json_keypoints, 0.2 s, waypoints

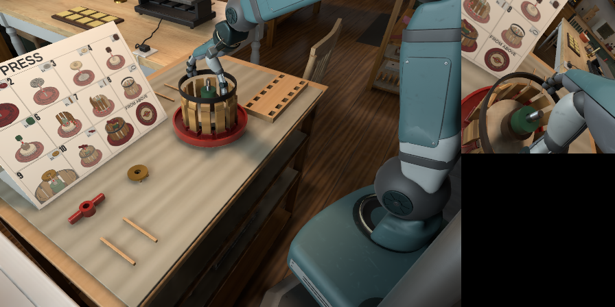R 577 114 153, -1 0 -100, 98 19 -1, 96, tips 15 -17 119, 21 117 117, 5 116 117. Base. Camera -62 453 572, 61 -40 -68, -54 -84 0
{"arm": {"points": [577.8, 114.9, 272.8, 519.8, 103.3, 153.4, 633.6, 125.5, 152.3], "thumb": [14.8, -17.0, 118.7], "index": [20.9, 116.7, 116.6], "middle": [4.6, 115.5, 117.1]}, "base": [0.0, 0.0, 0.000]}

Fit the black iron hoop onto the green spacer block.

{"arm": {"points": [576.5, 114.2, 267.9, 518.3, 103.1, 148.5, 632.2, 124.9, 147.3], "thumb": [15.5, -25.9, 114.9], "index": [20.9, 120.3, 115.0], "middle": [4.3, 120.8, 115.6]}}
